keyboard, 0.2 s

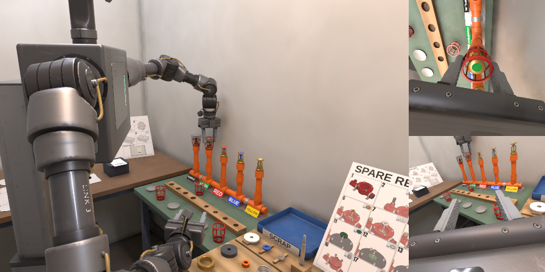R -36 483 836, 19 0 98, 98 0 -19, 66. L 28 412 1488, 0 100 0, 93 0 38, 50. Base. Camera 668, 0 25 97, 100 -1 0

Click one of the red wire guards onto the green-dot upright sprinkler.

L> f5 x9
